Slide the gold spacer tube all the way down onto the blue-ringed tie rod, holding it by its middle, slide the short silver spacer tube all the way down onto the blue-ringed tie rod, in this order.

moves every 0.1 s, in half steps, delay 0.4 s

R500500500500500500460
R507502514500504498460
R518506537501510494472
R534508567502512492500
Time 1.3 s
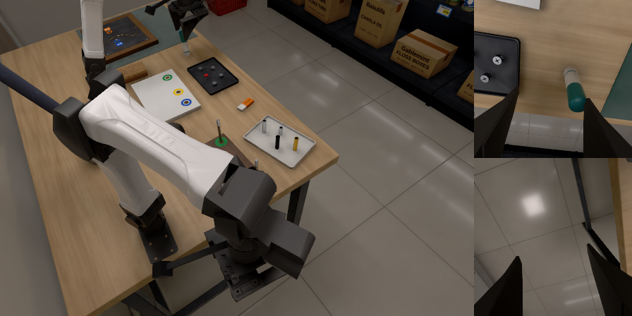C553 R487640287499600500454500589075 L441641498501600500453501588075

R549512598502514490500
R564514623
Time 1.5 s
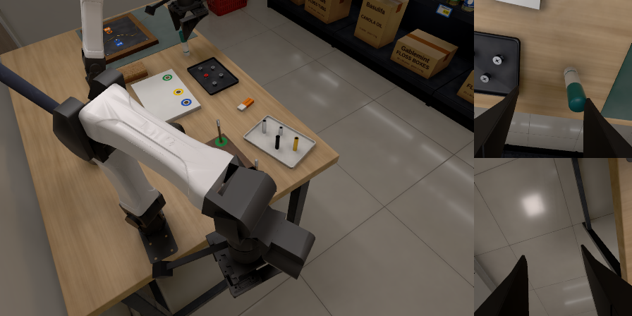C553 R487640287499600500454500589051 L441641498501600500453501588075

R576514641503514488500
R582514650505514489500
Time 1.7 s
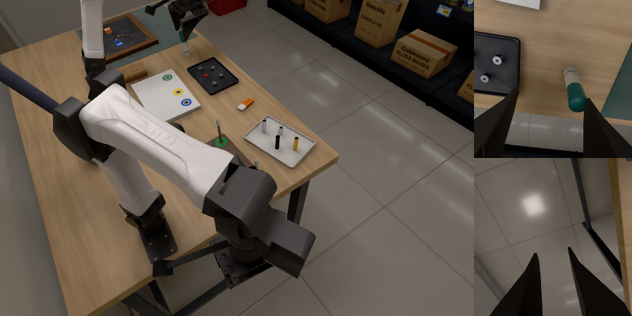C553 R487640288499600500454500589034 L441641498501600500453501588075

R583518655504512491500
R581522656506512493500
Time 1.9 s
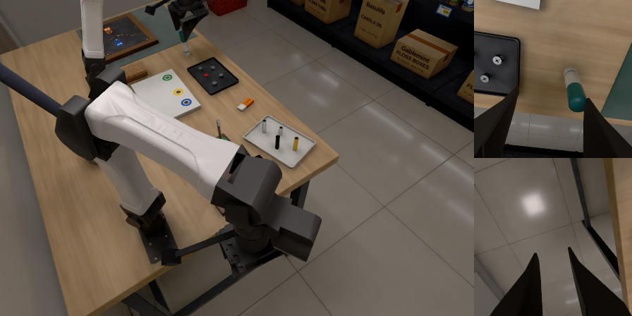C553 R491641293499600500454500589034 L441641498501600500453501588075

R583522659506510493500
R585520657504510491500
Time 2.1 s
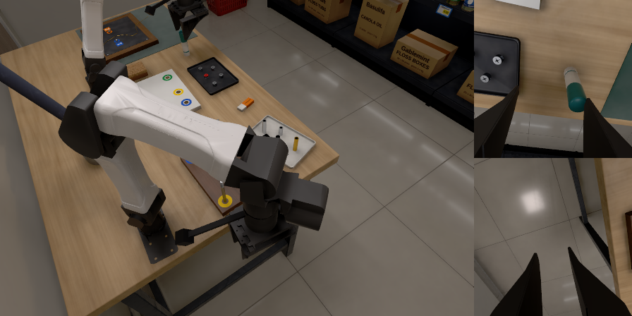C553 R495642302501600500454501589034 L441641498501600500453501588075

R582516654502510490500
R578516653500510492500
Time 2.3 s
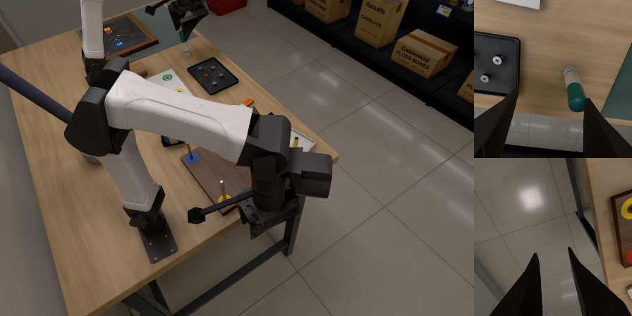C553 R499643313502600501454501589034 L441641498501600500453501588075

R570516652499508496500
R564518650
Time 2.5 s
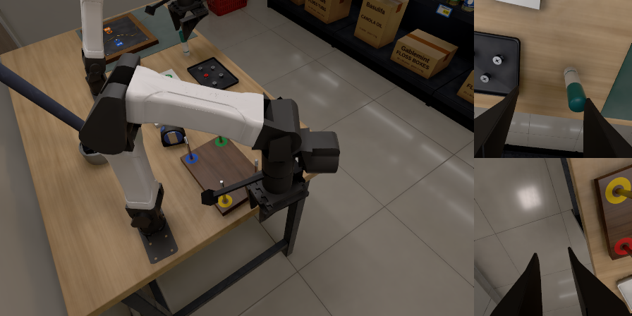C553 R504645323503600501453500588034 L441641498501600500453501588075

R561518647498508502500
R559520645498506502500
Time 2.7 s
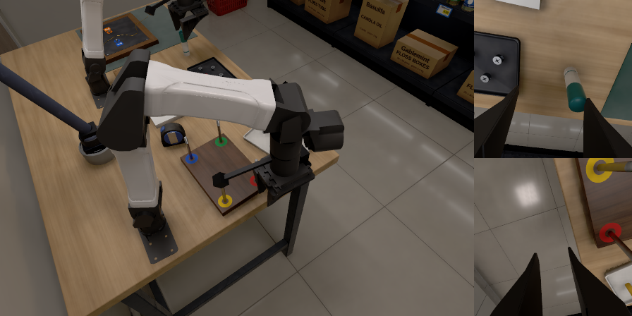C553 R509646333504600502453501588034 L441641498501600500453501588075

R558522643
R553526633496504501500
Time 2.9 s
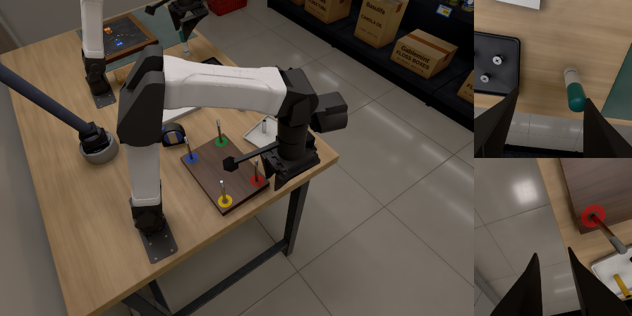C553 R514647343505600502452501588034 L441641498501600500453501588075

R549528624496502499500
R542528604496500499500
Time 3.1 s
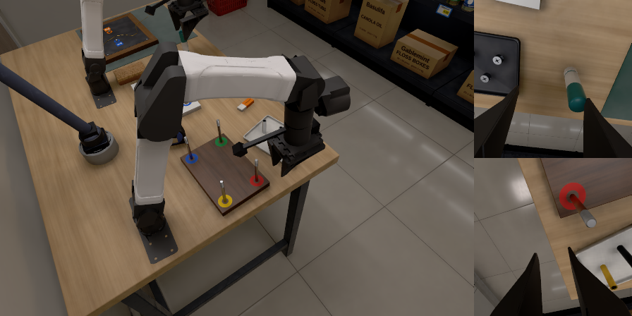C553 R518648353506600502452501588034 L441641498501600500453501588075

R535524582496500499500
R524520555496500499500
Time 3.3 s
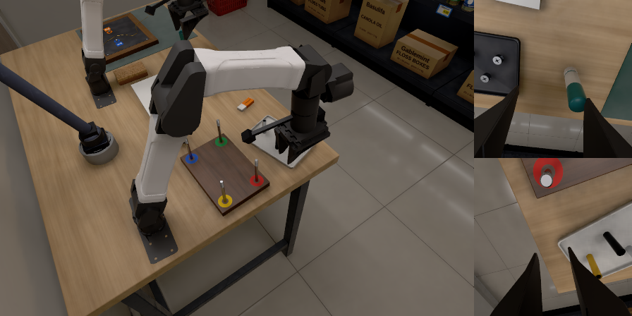C553 R523649363507600503452501588034 L441641498501600500453501588075

R514514530
R504510511496502501500
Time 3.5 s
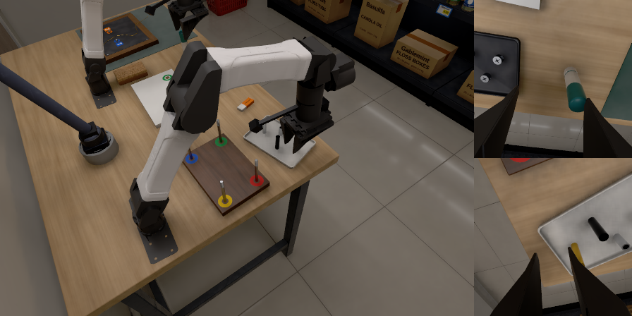C553 R527650372508600503451501587034 L441641498501600500453501588075

hold
hold
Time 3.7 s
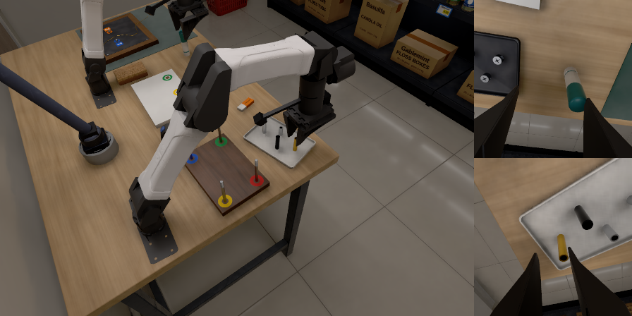C553 R530652379509600504450501587034 L441641498501600500453501588075

hold
R505526505498502500500
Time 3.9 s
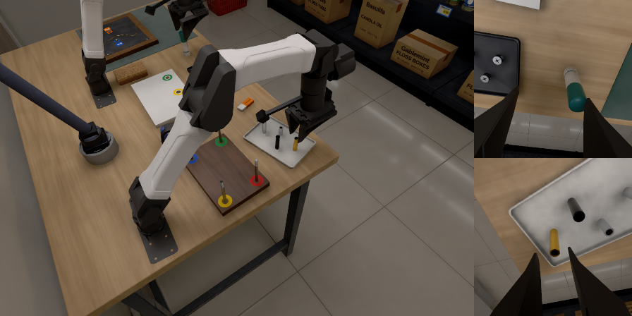C553 R531652381509599504450501587034 L441641498501600500453501588075

R510546510498502498500
R512562511
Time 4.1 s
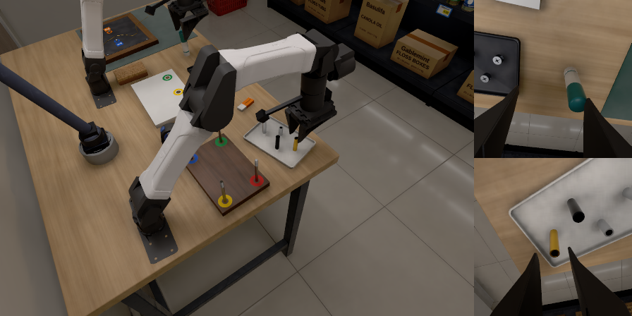C553 R531652381509600504450501587034 L441641498501600500453501588075

R510578510
R505582507
R503580507496500501500
R499570504495500503500
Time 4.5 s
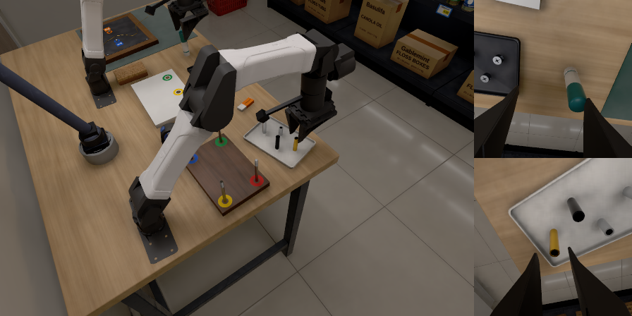C553 R531653381510599504450501587034 L441641498501600500453501588075

R498558502
R496546501495500503500
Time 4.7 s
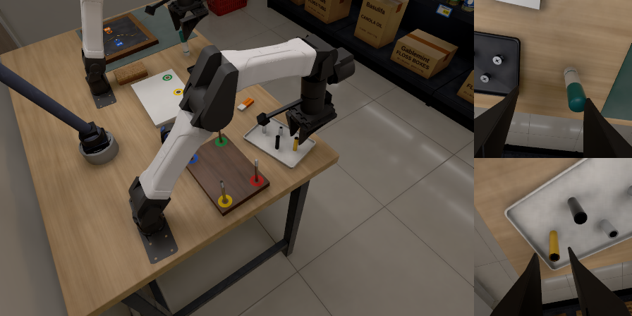C553 R532656382510599504451501587034 L441641498501600500453501588075

hold
hold
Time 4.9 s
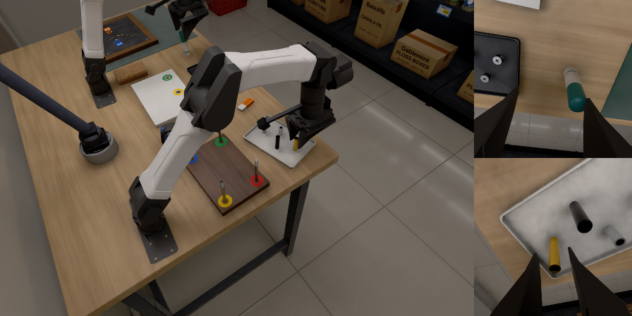C553 R531660382510599504451502587034 L441641498501600500453501588075

hold
hold
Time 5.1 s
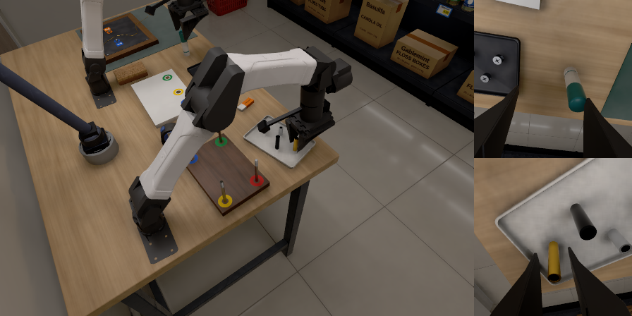C553 R532663382510599504450502587034 L441641498501600500453501588075

hold
R492526498495500505466
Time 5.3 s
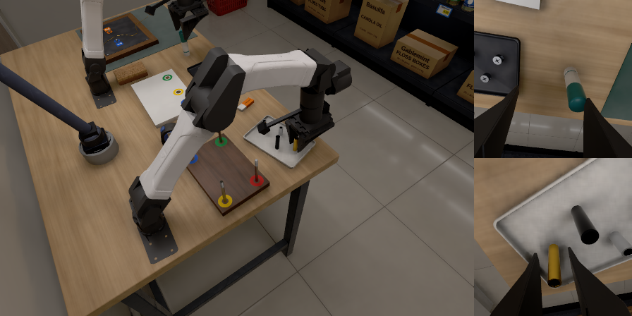C553 R532664382510599503450502587034 L441641498501600500453501588075

hold
hold
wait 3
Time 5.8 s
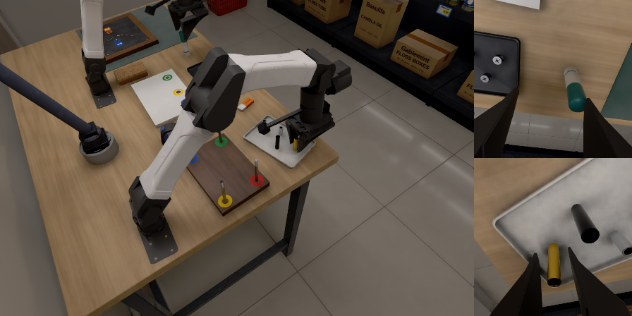C553 R532664382510599504450502587034 L441641498501600500453501588075

hold
hold
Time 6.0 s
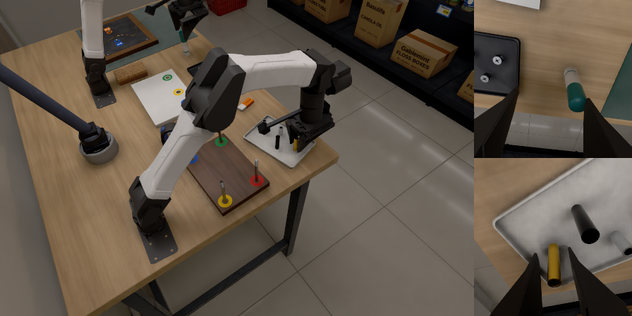C553 R532664382510599504450502587034 L441641498501600500453501588075

hold
hold
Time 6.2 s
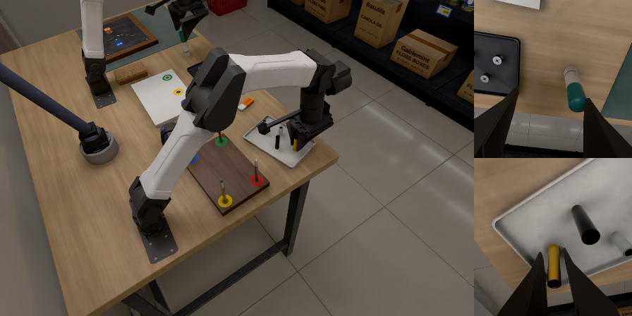C553 R532664382510599503450502587012 L441641498501600500453501588075

R488480499497502503500
R478440497498502502500
R454412494499500506500
R430386490499500506500
R414360490502498502500
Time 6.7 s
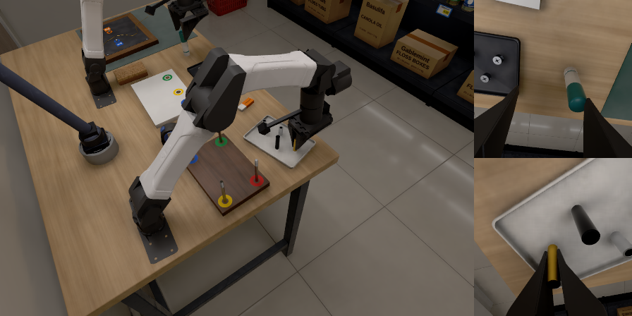C553 R532664382510599503450502587011 L441641498501600500453501588075

R401340492504498499500
R385344490505498497500
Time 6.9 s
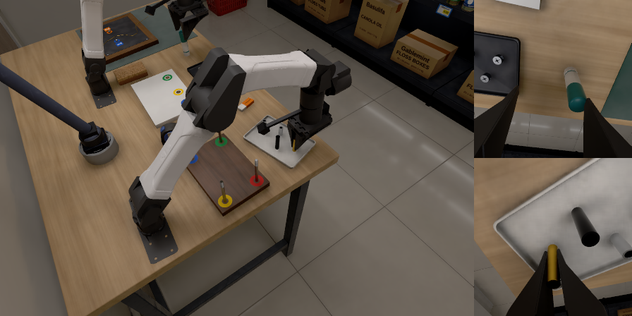C553 R531664381508600503451502587011 L441641498501600500453501588075

R372362487504498499500
R362390485502498500500
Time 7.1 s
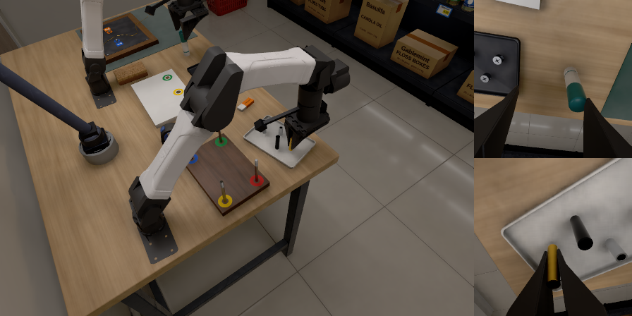C553 R528659380506600501450502587011 L441641498501600500453501588075

R356416485502498500500
R354442485503500497500
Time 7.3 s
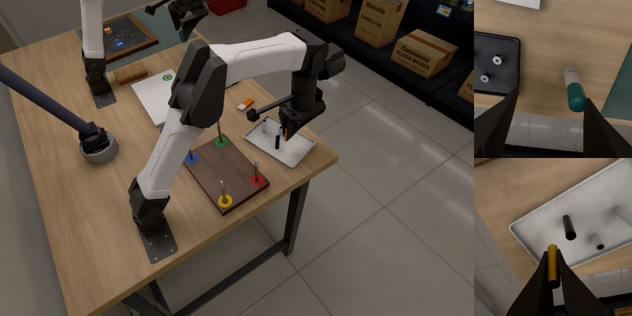C553 R523648381509600504449501586011 L441641498501600500453501588075

R349464486505500495500
R343484485506502493500
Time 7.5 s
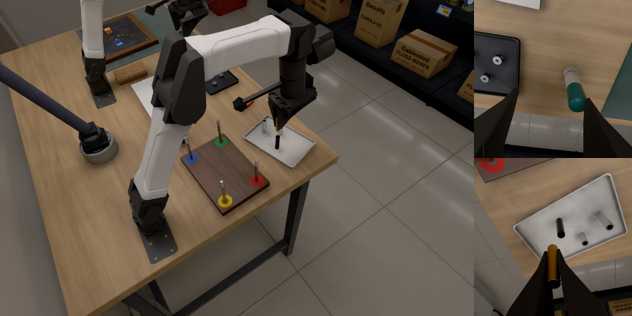C553 R516639380510599505449501586011 L441641498501600500453501588075

R343498486506502493500
R345506487
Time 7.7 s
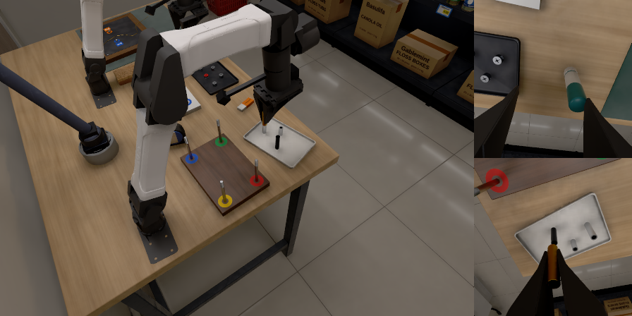C553 R507633380511599506447501585011 L441641498501600500453501588075

R347512487506502493500
R357516490506502493500
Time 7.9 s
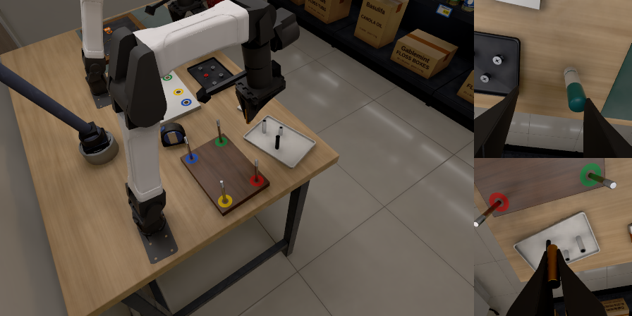C553 R497630378510599506446500584011 L441641498501600500453501588075

R373520489505500495500
R402524490505500495500
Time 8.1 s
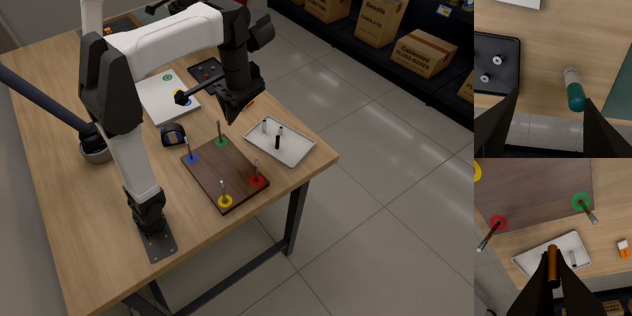C553 R485630377511599507445500583011 L441641498501600500453501588075

R432528491503498497500
R461526493
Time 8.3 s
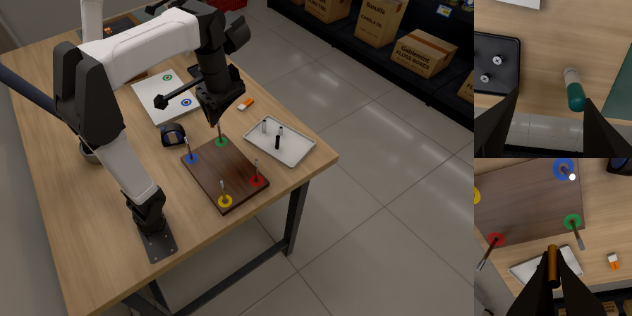C553 R474631376511599508443499582011 L441641498501600500453501588075

hold
hold
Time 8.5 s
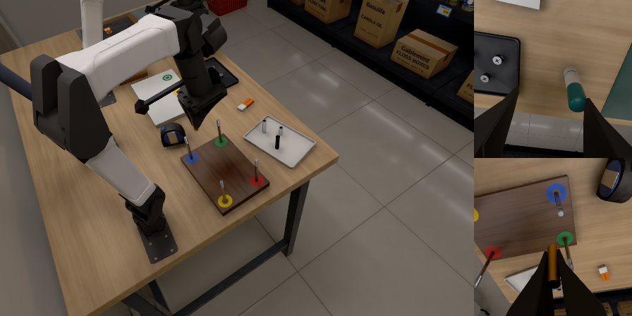C553 R465632375511599510441499581011 L441641498501600500453501588075

hold
hold
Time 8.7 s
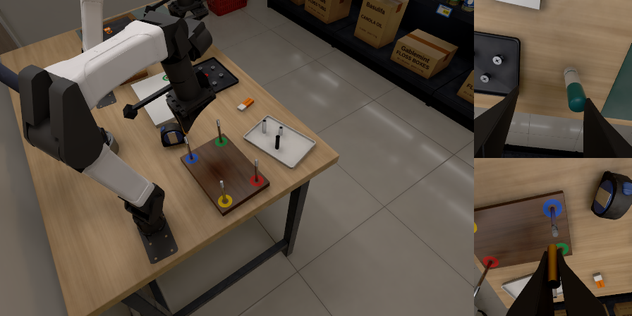C553 R459634374511599510440499580011 L441641498501600500453501588075

hold
hold
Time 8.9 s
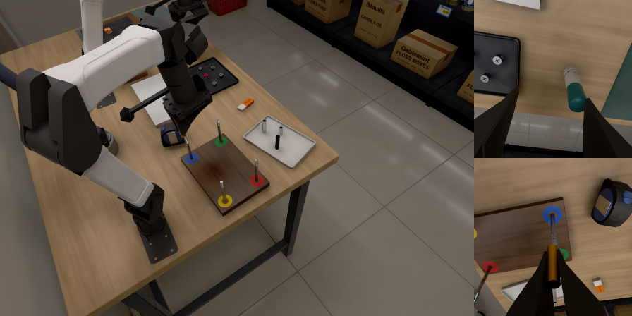C553 R458635373511599509440499580011 L441641498501600500453501588075

R500512500500500500500
R500520500499498504500
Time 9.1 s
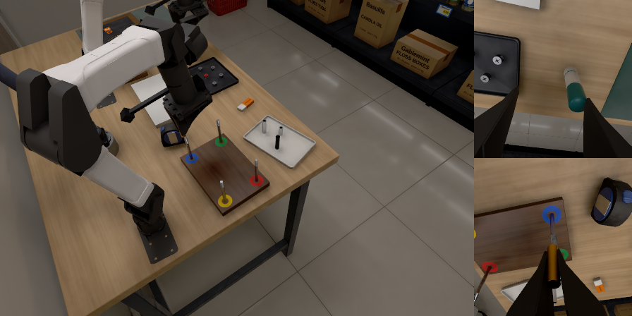C553 R458635374511599510440499580011 L441641498501600500453501588075

R498522500
hold
hold
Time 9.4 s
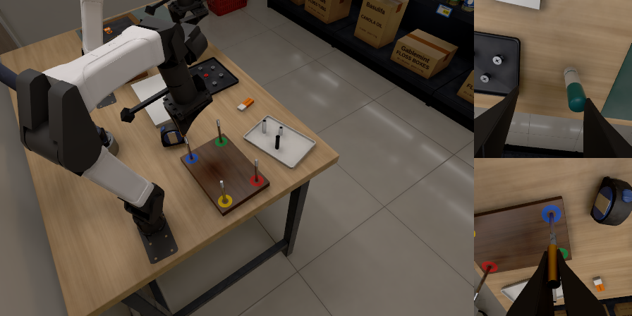C553 R458635374511599510440499580011 L441641498501600500453501588075

hold
hold
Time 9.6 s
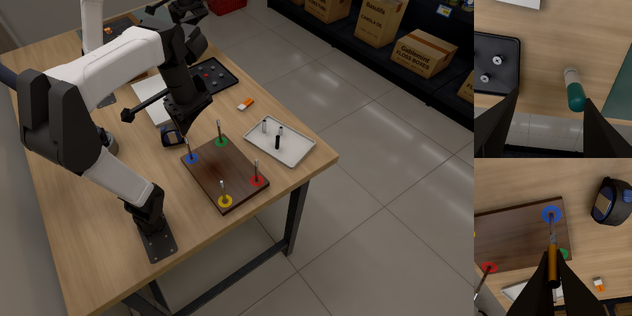C553 R458636374511599510440499580011 L441641498501600500453501588075

hold
hold
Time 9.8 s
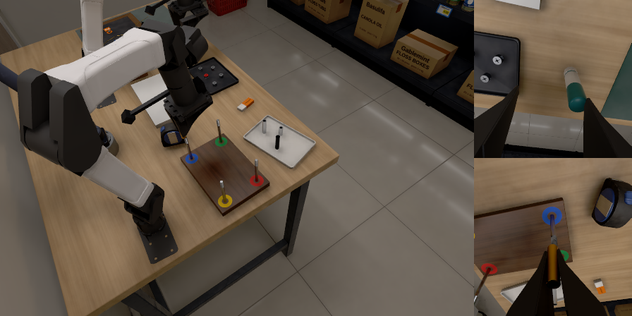C553 R458637374511599510440499580011 L441641498501600500453501588075

R498506502500504502500
R497506503498508502500
R499512504495508503500
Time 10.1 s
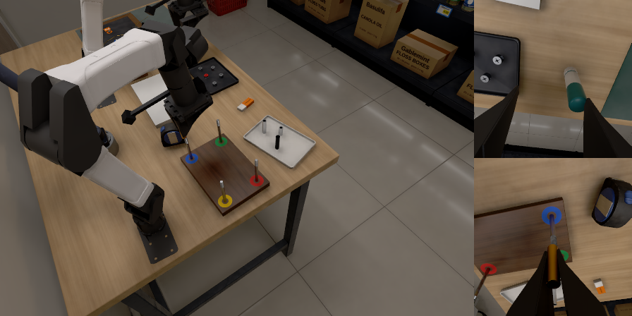C553 R458637374511599510440498580011 L441641498501600500453501588075

R501518506493508505500
R510520521498506502500
R519518535504504499500
R523512544512502494500
R525508551516502493500
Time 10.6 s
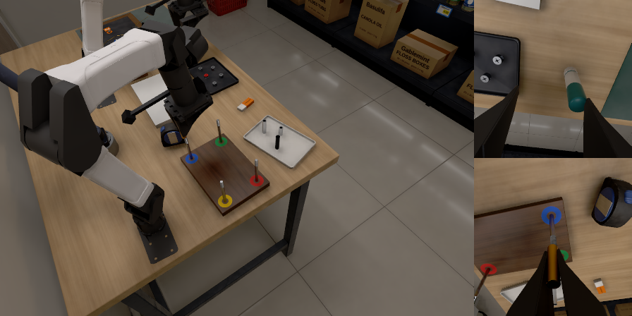C553 R458637374511599510441498581011 L441641498501600500453501588075

R528506558518502492500
hold
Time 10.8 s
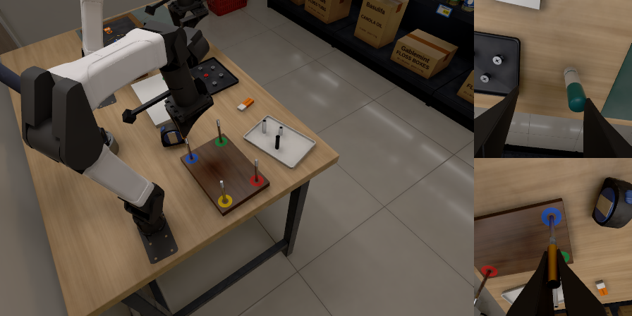C553 R458638374510599508442499581011 L441641498501600500453501588075

R515510532507502497500
R500514502493502505500
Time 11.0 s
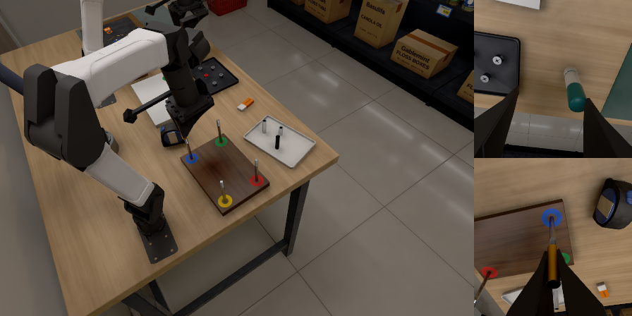C553 R458638374510599507442500582011 L441641498501600500453501588075

R495516495490502506500
R495516495490502506500
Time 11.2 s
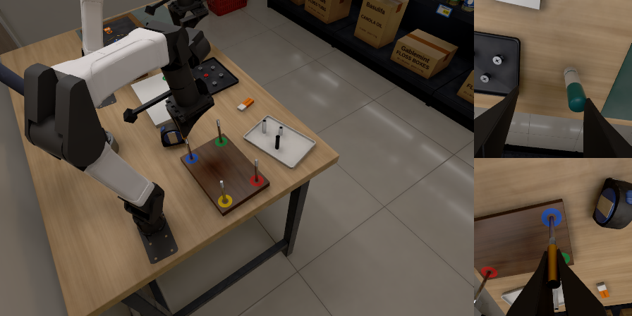C553 R459638375510599508442499582011 L441641498501600500453501588075

R495512495493502505500
R495508495
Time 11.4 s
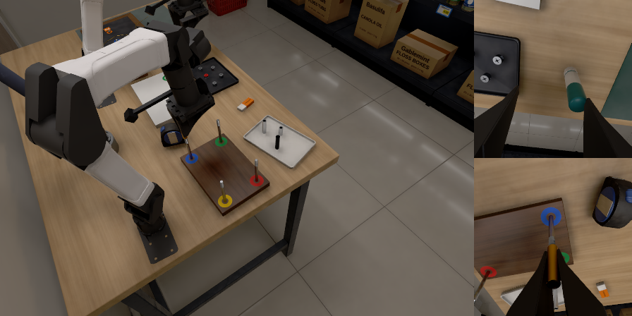C553 R459638375510599507442500582011 L441641498501600500453501588075

hold
hold
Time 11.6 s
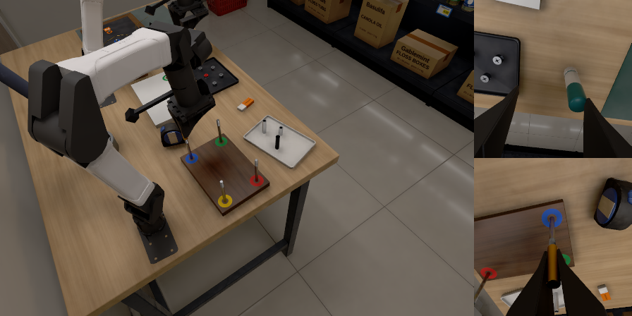C553 R459639375509600505442501582011 L441641498501600500453501588075

R499514504502502502500
R504522511506502499500
R505536513509500498500
R507550516
R507562516
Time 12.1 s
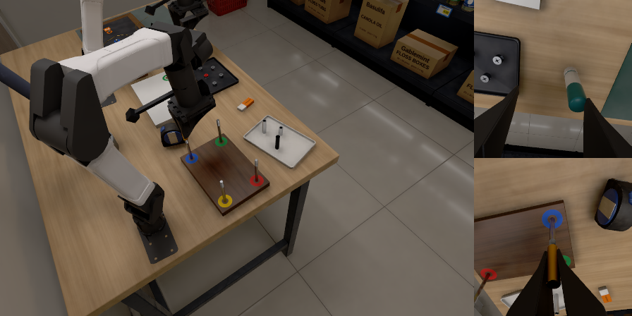C553 R458640375508600504442501582011 L441641498501600500453501588075

R507568514508498500500
R505574513
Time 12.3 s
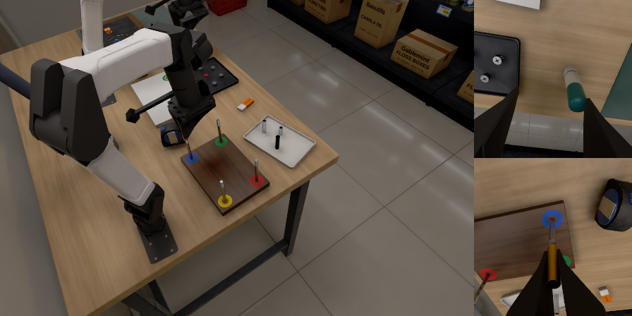C553 R459640375508600505442501582011 L441641498501600500453501588075

R505574513506498499500
R504572511
